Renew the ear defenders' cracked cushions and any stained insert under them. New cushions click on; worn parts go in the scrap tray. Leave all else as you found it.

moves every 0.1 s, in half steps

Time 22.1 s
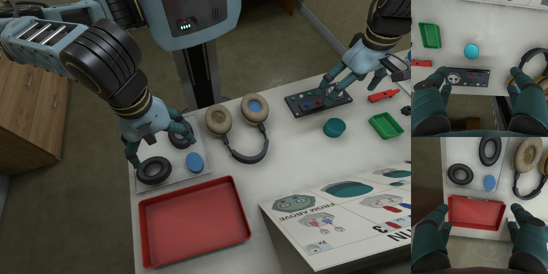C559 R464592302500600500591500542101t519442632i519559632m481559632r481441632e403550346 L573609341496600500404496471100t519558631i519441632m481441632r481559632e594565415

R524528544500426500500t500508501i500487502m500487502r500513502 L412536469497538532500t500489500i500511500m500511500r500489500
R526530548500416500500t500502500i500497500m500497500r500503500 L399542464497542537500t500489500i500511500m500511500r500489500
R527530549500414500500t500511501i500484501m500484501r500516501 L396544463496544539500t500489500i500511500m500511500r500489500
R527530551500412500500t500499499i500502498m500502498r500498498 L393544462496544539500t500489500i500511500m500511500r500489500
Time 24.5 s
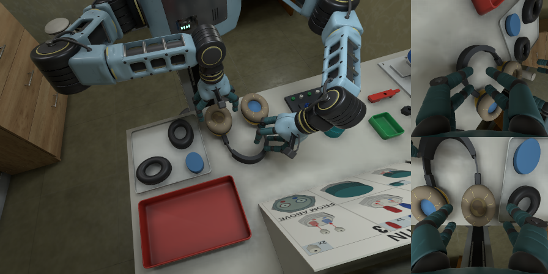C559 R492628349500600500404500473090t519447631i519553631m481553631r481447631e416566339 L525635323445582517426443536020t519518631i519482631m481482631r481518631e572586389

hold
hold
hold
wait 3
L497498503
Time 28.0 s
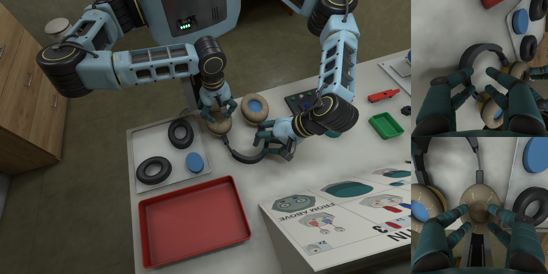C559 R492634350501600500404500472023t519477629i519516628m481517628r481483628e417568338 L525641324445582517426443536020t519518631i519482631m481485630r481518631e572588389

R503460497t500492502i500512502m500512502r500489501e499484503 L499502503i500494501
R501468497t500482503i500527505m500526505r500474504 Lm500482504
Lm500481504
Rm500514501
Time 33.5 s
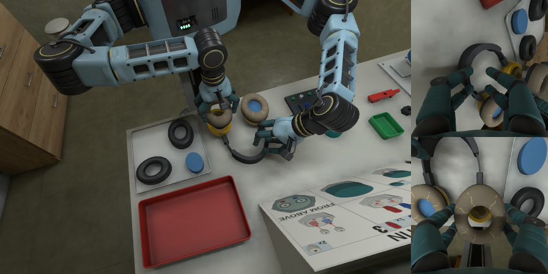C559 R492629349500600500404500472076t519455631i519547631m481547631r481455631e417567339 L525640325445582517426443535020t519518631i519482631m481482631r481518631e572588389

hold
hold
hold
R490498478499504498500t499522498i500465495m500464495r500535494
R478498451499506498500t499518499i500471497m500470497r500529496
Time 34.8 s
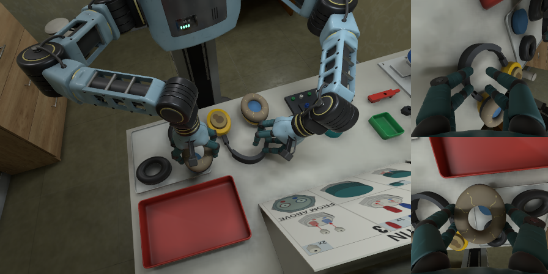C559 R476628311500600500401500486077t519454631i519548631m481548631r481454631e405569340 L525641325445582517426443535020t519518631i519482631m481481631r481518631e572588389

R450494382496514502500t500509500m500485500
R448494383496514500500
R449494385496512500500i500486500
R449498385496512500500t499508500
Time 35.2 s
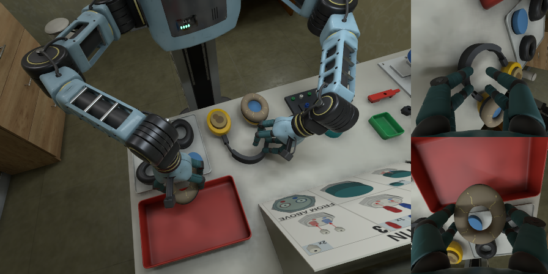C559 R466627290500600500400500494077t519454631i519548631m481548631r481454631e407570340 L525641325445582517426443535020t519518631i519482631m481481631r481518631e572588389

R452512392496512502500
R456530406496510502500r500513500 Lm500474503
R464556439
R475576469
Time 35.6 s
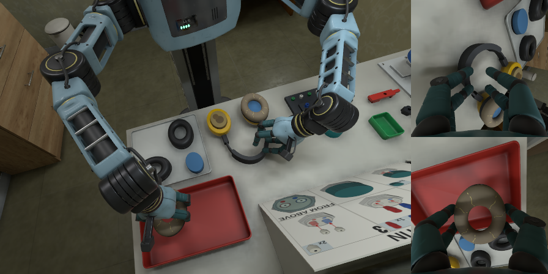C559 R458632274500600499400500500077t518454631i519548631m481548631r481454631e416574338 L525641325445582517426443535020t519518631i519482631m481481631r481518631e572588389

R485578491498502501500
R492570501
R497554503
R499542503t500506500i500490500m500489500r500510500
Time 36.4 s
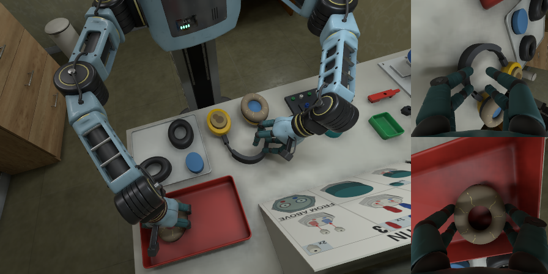C559 R456648273500600499400500501081t518452631i519549631m481550631r481452631e416581338 L525641325445582517426443535020t519518631i519482631m481481631r481518631e572588389

Rt500492500i500508500m500507500r500492500
Rt500494500i500504500m500504500r500494500
Rt500497500
Rr500499500
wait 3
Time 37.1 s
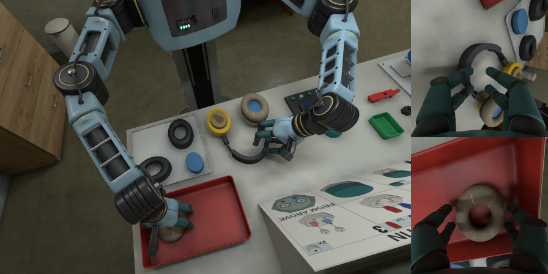C559 R456648273500600499400500501093t518445631i519555631m481555631r481446631e416581338 L525641325446582517426443535020t519518631i519482631m481482631r481518631e572588389

R501472502
R502444504t500507500i500495500m500495500r500505500
R505412511t500513500i500489500m500488500r500511500
R511398524500498500500t500512500i500489500r500511500
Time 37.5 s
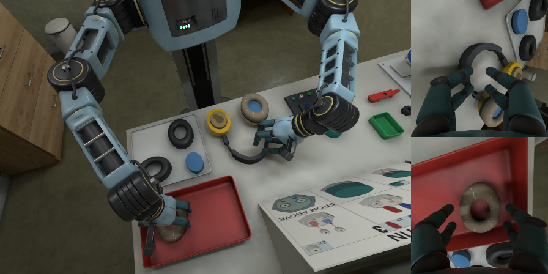C559 R456640273500600498400500501083t518452631i519550631m481550631r481450631e414577338 L525641324446582517426443535020t519518631i519482631m481482631r481518631e572588389

R526414554500494500500t500512500i500489500m500489500r500511500e467450508
R540444585500490500500t500506500i500489500m500489500r500511500e457462511 Lm500475503
R551474609503488501500t500505500i500490500m500490500r500510500
R555490618503488501500t500504500i500496500m500495500r500505500
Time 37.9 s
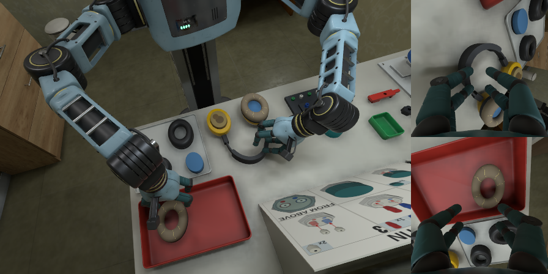C559 R462628285500600497400500496059t518462631i519538631m481537631r481463631e407570340 L525641325445582517426443535020t519518631i519482631m481482631r481518631e572588389

R557496621504488500500t500502500m500499500r500501500
R557498621504486500500t500505500i500493499m500493499r500507499
R557498621504486500500t500501500i500499500m500499500r500501500
R558498621504486500500t500504499i500494499m500494499r500506499
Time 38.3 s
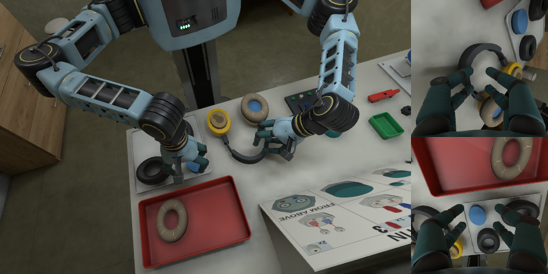C559 R472628306500600498401500488050t518467631i519533631m481533631r481467631e403569341 L525641325445582517426443535020t519518631i519482631m481482631r481518631e572588389

R558498621503488501500t500499500i500501500m500501500r500499500
R558498621503488501500t500499500
R557498621504486498500e532488494
R557500621504486498500m500502500r500498500
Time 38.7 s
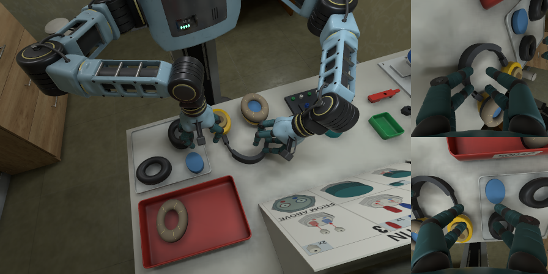C559 R482627327500600498402500480051t518466631i519533631m481533631r481467631e407567340 L525641325445582517426443535020t519518631i519482631m481482631r481518631e572588389

R556502620504486500500 Lm500475502
R552508611503488501500
R540520585503490501500
R527532556 Lm500475503
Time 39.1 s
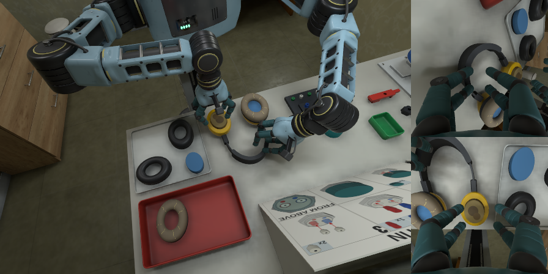C559 R491628346500600499404499473051t518466631i519534631m481534631r481466631e415566339 L525641325445582517426443535020t519518631i519482631m481482631r481518631e572588389

R513526529
R506514513
hold
R501502502
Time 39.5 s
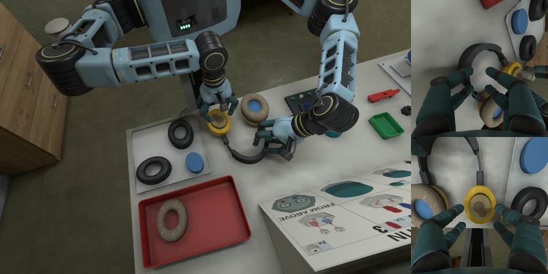C559 R492632350500600500404500472051t518466631i519534631m481534631r481466631e418567338 L525641325445582517426443535020t519518631i519482631m481482631r481518631e572588389

hold
R501504502
R501520502
R499540503
R501552502 Lm500475504
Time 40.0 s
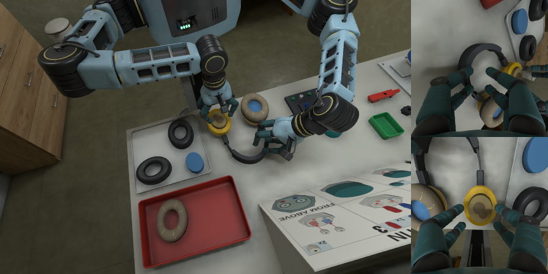C559 R492635350500600500404499472051t518466631i519534631m481534631r481466631e418569338 L525641325445582517426443535020t519518631i519482631m481482631r481518631e572588389

R501552502
R501536502
hold
hold
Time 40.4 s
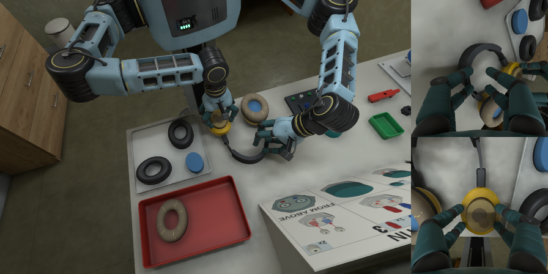C559 R492642350500600500404500472052t518466631i519534631m481534631r481466631e419572338 L525641325445582517426443535020t519518631i519482631m481482631r481518631e572588389

Rt500506500i500494500m500494500r500506500
Rt500501500i500498500m500498500r500502500
Rt500504499i500492499m500492499r500507499
Rt500505499i500491499m500491499r500509499
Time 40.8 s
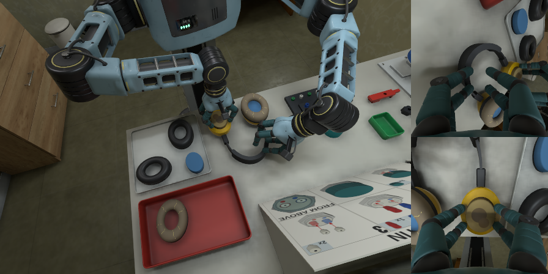C559 R492642350499600500404499472047t518469631i519532631m481532631r481468631e419572338 L525641325445582517426443535020t519518631i519482631m481482631r481518631e572588389

Rm500491499
R500500500
R500498500i500493499m500493499r500510499
R500496500t500503500i500491499m500491499r500511498
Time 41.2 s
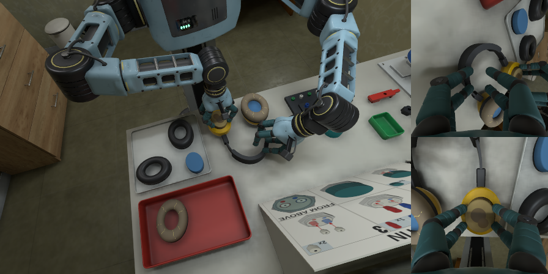C559 R492642350500600500404500472041t518472630i519529631m481529631r481470631e419572338 L525641325445582517426443535020t519518631i519482631m481482631r481518631e572588389

R500494500t500504499i500491498m500491498 Lm500476504
R500484500t500506499i500490498m500490498r500509498
R501472502m500490498r500510498
R501460502 Lm500475503
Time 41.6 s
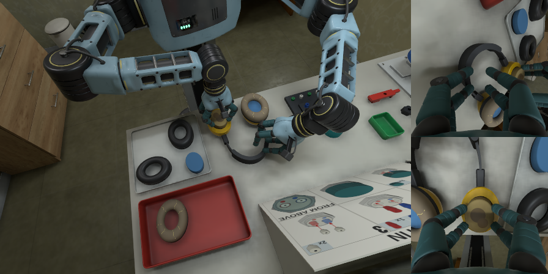C559 R492639350500600500404500472040t518472630i519528631m481528631r481471631e418571338 L525641324445582517426443535020t519518631i519482631m481482631r481518631e572588389

R501452502
R500448500
R500452500
R500466500
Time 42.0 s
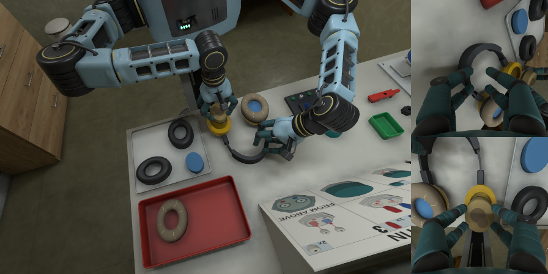C559 R492631350500600500404500472039t518472630i519528631m481528631r481471631e417567338 L525641324445582517426443535020t519518631i519482631m481482631r481518631e572588389

hold
hold
hold
hold
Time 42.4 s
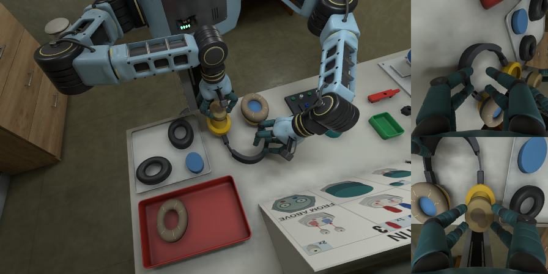C559 R492628350500600500404500472039t518472630i519528631m481528631r481471631e417566339 L525641324445582517426443535020t519518631i519482631m481482631r481518631e572588389

R493500475499500498500e486494502
R486502445497498497500
R478502411494496496500
R474502389490494498500
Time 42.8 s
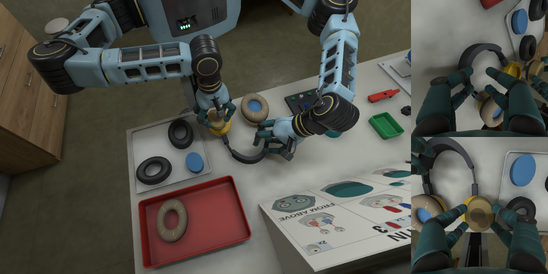C559 R490629339502600498404501470039t518472630i519528631m481528631r481471631e414566339 L525641324445582517426443535020t519518631i519482631m481482631r481518631e572588389

R469502376490492498500 Lm500475502
R469502372489492496500
R469502372489492496500
R469502372488494497500
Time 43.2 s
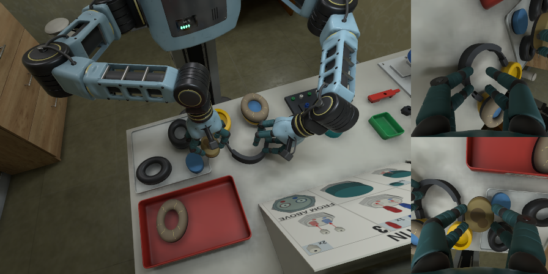C559 R485629317504600493406501466039t518472630i519528631m481528631r481471631e409568339 L525641325445582517426443535020t519518631i519482631m481482631r481518631e572588389

R469502372488494497500
R469502372488494497500
R469502372488492497500
R469502372488492497500
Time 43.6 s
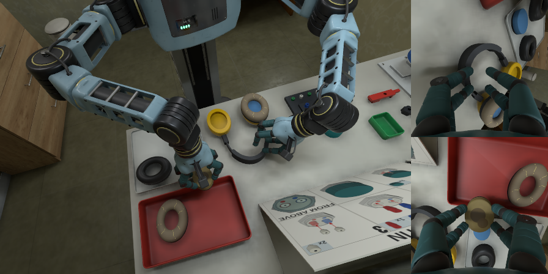C559 R479630294506599487408501462039t518472630i519528631m481528631r481471631e409570339 L525641325445582517426443535020t519518631i519482631m481482631r481518631e572588389

R469502372488492497500
R470506373488494497500 Lm500475504
R475524386488494497500
R485542402
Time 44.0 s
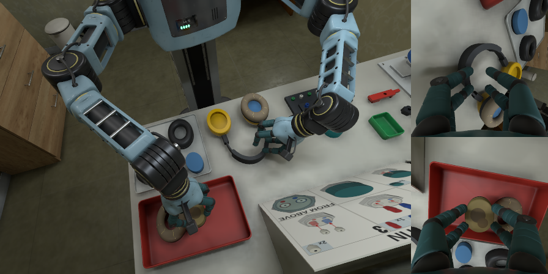C559 R474632272509598482409501458039t518472630i519528631m481528631r481471631e416573338 L525641325446582517426443535020t519518631i519482631m481482631r481518631e572588389

R494558433493496499500
R502564460
R504560480 Lm500476504
R505548491t500504499i500492498m500492498r500507498
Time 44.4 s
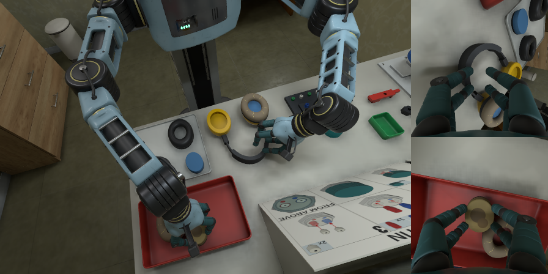C559 R474642265510598481410500457039t518472630i519528631m481528631r481471631e424580337 L525641324446582517426443535020t519518631i519482631m481482631r481518631e572588389

R504530498t500501500i500497500m500497500r500502500
R503514501t500499500i500501500m500501500r500499500 Lm500475503
Rt500497500i500503500m500503500r500497500
Rt500496500i500504500m500504500r500496500
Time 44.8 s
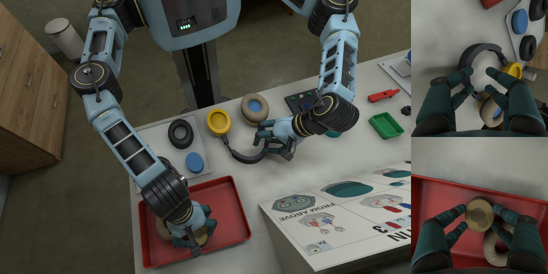C559 R474645264510598480410500457044t518470630i519530631m481530631r481469631e425581338 L525641324446582517426443535020t519518631i519482631m481482631r481518631e572588389

R501500502
Ri500503500
Rm500502500
hold
Ri500501500
hold
Rt500499500
hold
Ri500501500
hold
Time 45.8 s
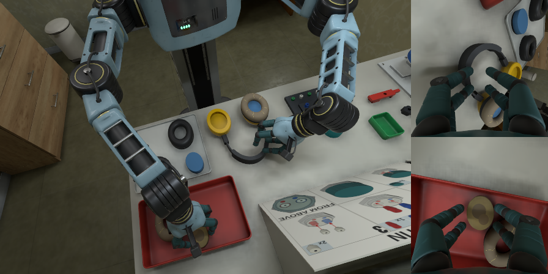C559 R474645264510598480410500457052t518466631i519534631m481533631r481467631e425581338 L525641324445582517426443535020t519518631i519482631m481482631r481518631e572588389

Rt500499501
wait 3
R499472503
R499444507
R499418522
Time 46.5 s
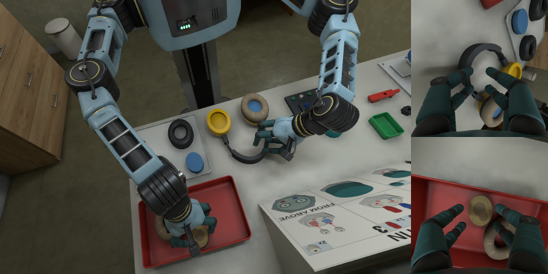C559 R474639265510597480410500457052t518466631i519534631m481533631r481467631e424580337 L525641324445582517426443535020t519518631i519482631m481482631r481518631e572588389

R498412545505500502500e459448505
R496436579511500504500
R495468607514500507500
R494492623517500508500
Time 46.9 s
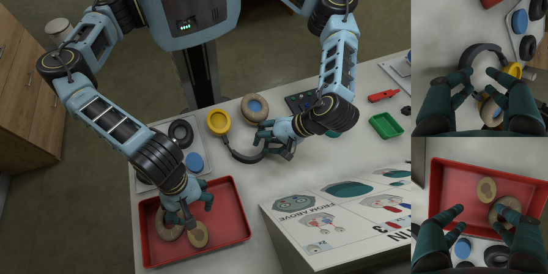C559 R473629279507598484410500457052t518466631i519534631m481533631r481467631e414572338 L525641324445582517426443535020t519518631i519482631m481482631r481518631e572588389

R494502630518500507500
R493506630518500507500
R493508630518498507500
R494514623519498509500
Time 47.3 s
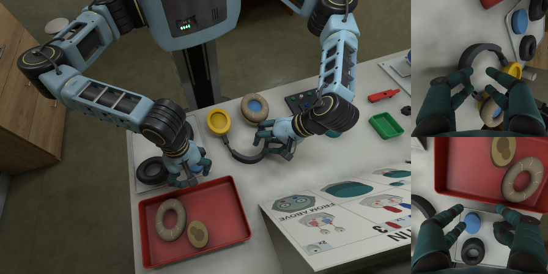C559 R472630302503600493410500456052t518466631i519534631m481533631r481467631e403570341 L525641325445582517426443535020t519518631i519482631m481482631r481518631e572588389

R496524609517500508500
R498538578513500505500
R500546548
R500536524
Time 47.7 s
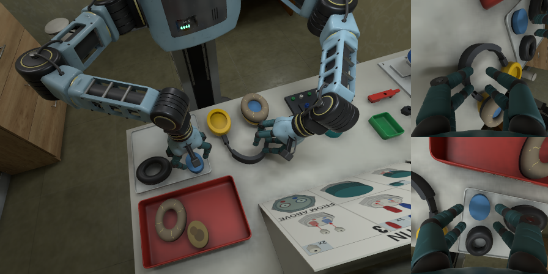C559 R471637314501600499410500456052t518466631i519534631m481533631r481467631e400572341 L525641325445582517426443535020t519518631i519482631m481482631r481518631e572588389

R500518509503500501500
hold
hold
R501500502
R501504502
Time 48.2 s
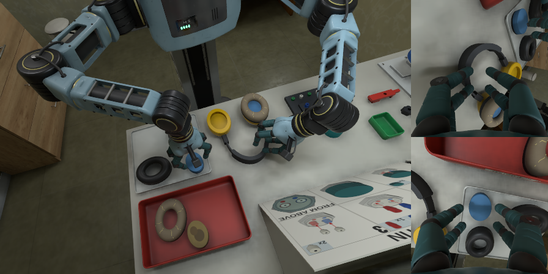C559 R471638315500600500410500456052t518466631i519534631m481533631r481467631e400573341 L525641325446582517426443535020t519518631i519482631m481482631r481518631e572588389

R501520502500502500500
R499538503500504500500
R499550503e507512497
R499550503
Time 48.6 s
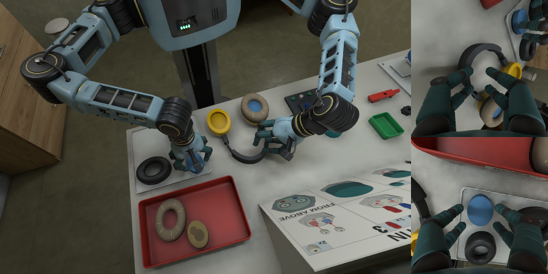C559 R471645315500600500409500458052t518466631i519534631m481533631r481467631e400575341 L525641325446582517426443535020t519518631i519482631m481482631r481518631e572588389

R501534502
Lm500475502
R500504500
Rt500506500i500494500m500494500r500506500
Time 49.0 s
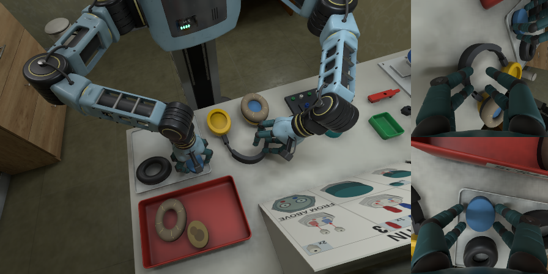C559 R471648315500600500409500458052t518466631i519534631m481533631r481467631e401576341 L525641325445582517426443535020t519518631i519482631m481482631r481518631e572588389

Rt500512500i500488500m500489500r500511500
Rt500502500i500497500m500497500r500503500 Lm500476503
Rt500504499i500493499m500493499r500508499
Rt500507498i500488497m500488497r500512497
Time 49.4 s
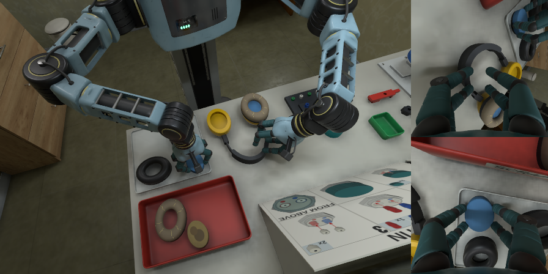C559 R471648315500600500409500458041t518471631i519529631m481528631r481472631e401576341 L525641325445582517426443535020t519518631i519482631m481481630r481518631e572588389

Rt500509498i500486497m500486497r500514497 Lm500476504
Ri500487497m500487497
R503488501r500513497
R503476501
R500464500
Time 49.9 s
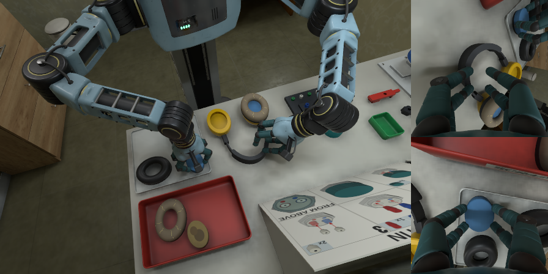C559 R471646315500600500409500458040t519472631i519528631m481528631r481472631e401575341 L525641325445582517426443535020t519518631i519482631m481482631r481518631e572588389

R500456500
R501454502
R501456502
R501470502 Lm500476504
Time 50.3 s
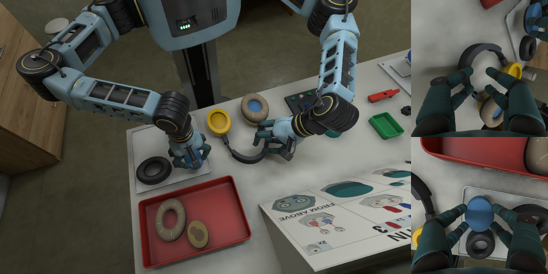C559 R471638315501600500409500458040t519472631i519528631m481528631r481472631e400572342 L525641325445582517426443535020t519518631i519482631m481482631r481518631e572588389

hold
hold
hold
R509480511
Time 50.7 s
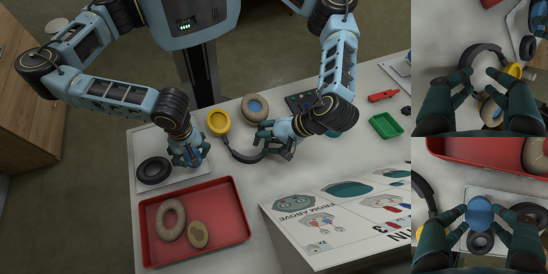C559 R471636315500600500409500458040t519472631i519528631m481528631r481472631e400572342 L525641325445582517426443535020t519518631i519482631m481482631r481518631e572588389

R518462529
R534454557500504500500
R548462582501508502500
R557476597501512502500
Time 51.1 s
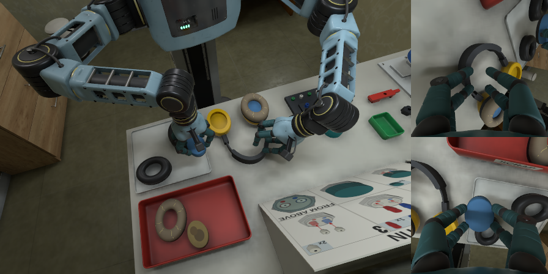C559 R476630324500600500408500460040t519472631i519528631m481528631r481472631e402569341 L525641325446582517426443535020t519518631i519482631m481482631r481518631e572588389

R562490604500514500500
R563498606502514499500e554488489
R562504604502514499500e561486490
R550514587502510499500
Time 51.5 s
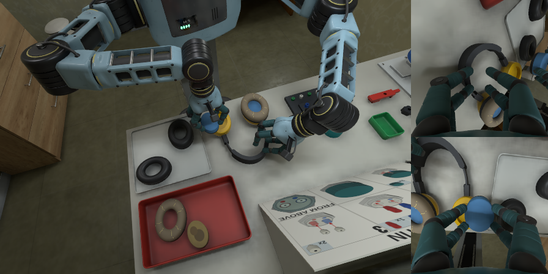C559 R487629342500600499405500468040t519472631i519528631m481527631r481472631e411566339 L525641325445582517426443535020t519518631i519482631m481482631r481518631e572588389

R538528566502508499500
R522540539
R510544517
R502542505
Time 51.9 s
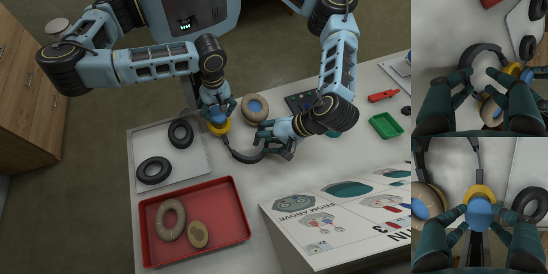C559 R492635350500600500404500471040t519472631i519528631m481527631r481472631e417568338 L525641325445582517426443535020t519518631i519482631m481482631r481518631e572588389

R501538502
R500534500
R500528500
hold
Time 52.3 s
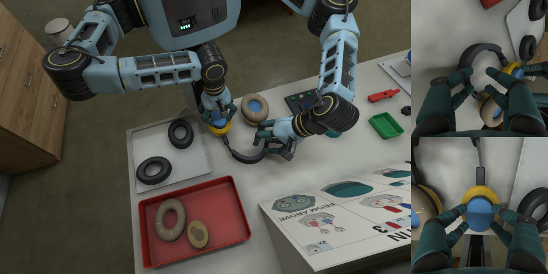C559 R492641350500600500404500471040t519472631i519528631m481527631r481472631e418571338 L525641325445582517426443535020t519518631i519482631m481482631r481518631e572588389

R498508501
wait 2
R501500502t500504500i500494499m500494499r500507499
Rt500501500i500501500m500501500r500501500
Rt500498500i500502500m500502500r500498500
R500500500t500496500i500504500m500504500r500496500
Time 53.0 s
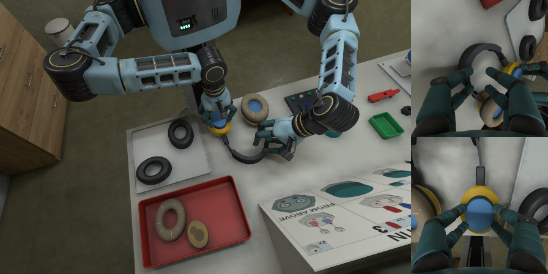C559 R492642350500600500404500471043t519471631i519530631m481530631r481471631e418571338 L525641325445582517426443535020t519518631i519482631m481482631r481518631e572588389

Rt500495500i500504500m500504500r500495500
R500494500i500503500
R498470501
R491444500t500495500i500505500m500506500r500494500
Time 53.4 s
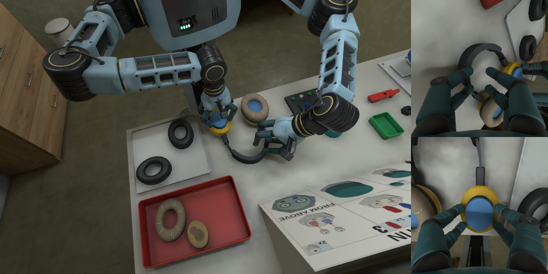C559 R492640350500600500404500471050t519466631i519533631m481533631r481467631e418571338 L525641324445582517426443535020t519518631i519482631m481482631r481518631e572588389

R461434491500502500500t500483500i500517500m500517500r500483500
R425442483t500481500i500519500m500520500r500480500
R393466476501504502500i500515500m500515500
R377490474501506502500
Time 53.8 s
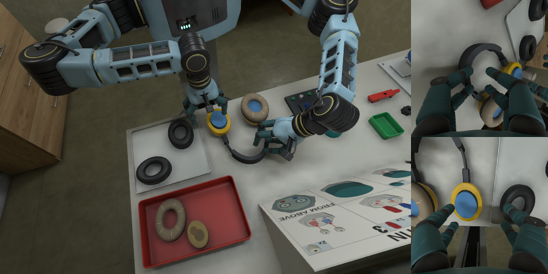C559 R481630348501600500404501472085t519448631i519550631m481550631r481450632e405567341 L525641324445582517426443535020t519518631i519482631m481482631r481518631e572588389

R377510474e381512547 Lm500475503
R386524476501506502500e394516552
R418538484i500501500
R449546490
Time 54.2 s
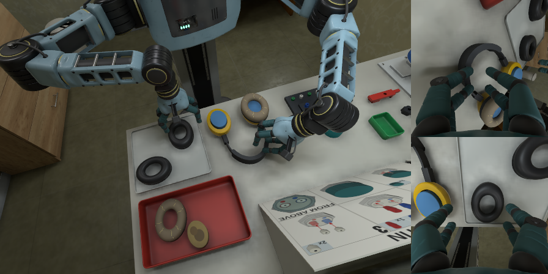C559 R461633344501600500403501475090t519447631i519553631m481553631r481447631e385570349 L525641325446582517426443535020t519518631i519482631m481482631r481518631e572588389

R478536495
hold
Lm500476503
R501500502
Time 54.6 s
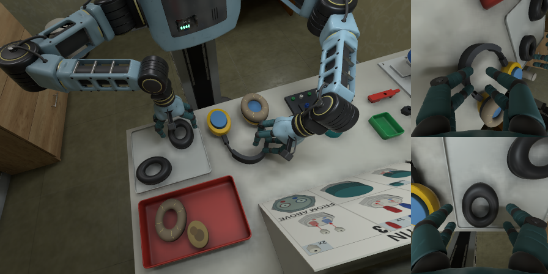C559 R458638343500600500403500476090t519447631i519553631m481553631r481447631e383572350 L525641325446582517426443535020t519518631i519482631m481482631r481518631e572588389

R501500502
R501502502
R501516502
R501530502
R500540500498502501500
